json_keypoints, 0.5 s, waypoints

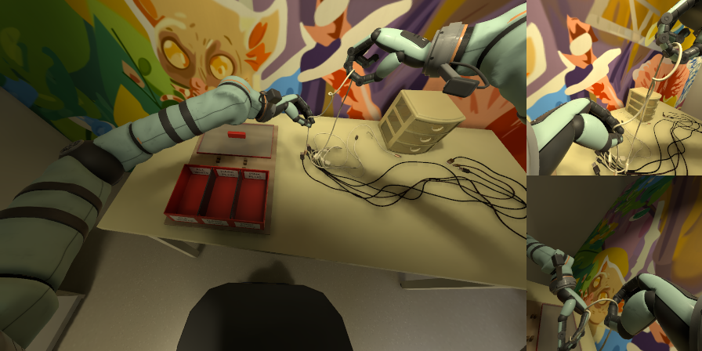R 538 -149 349, 23 55 -80, 61 56 56, 0, tips 14 36 91, 16 42 92, 5 38 53. L 550 -104 227, -26 -78 -58, -94 35 -5, 0, tips 9 -36 103, 17 -43 103, 3 -47 106. Base. Head 2 44. Camera 188 1 532, 55 2 -84, 3 -100 -1
{"right": {"points": [510.3, -215.3, 444.9, 531.8, -155.0, 342.9, 544.0, -143.8, 354.1], "thumb": [14.1, 35.6, 91.1], "index": [16.2, 42.1, 91.9], "middle": [5.3, 37.8, 52.7]}, "left": {"points": [580.8, -11.0, 295.6, 540.4, -100.7, 226.1, 559.1, -107.6, 227.0], "thumb": [9.3, -36.4, 103.0], "index": [17.4, -43.0, 103.4], "middle": [3.1, -47.3, 106.0]}, "base": [0.0, 0.0, 0.000], "head": [0.028, 0.768]}

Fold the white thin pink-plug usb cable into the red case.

{"right": {"points": [510.5, -215.6, 444.5, 531.8, -154.9, 342.6, 544.1, -143.7, 353.9], "thumb": [18.1, 54.0, 77.6], "index": [20.1, 24.8, 77.4], "middle": [5.3, 37.8, 52.6]}, "left": {"points": [580.8, -11.2, 295.5, 502.6, -87.0, 224.2, 596.9, -121.7, 228.8], "thumb": [13.3, 34.6, 85.6], "index": [17.7, -107.2, 91.8], "middle": [3.8, -110.9, 90.0]}, "base": [0.3, 0.5, 0.000], "head": [0.026, 0.766]}
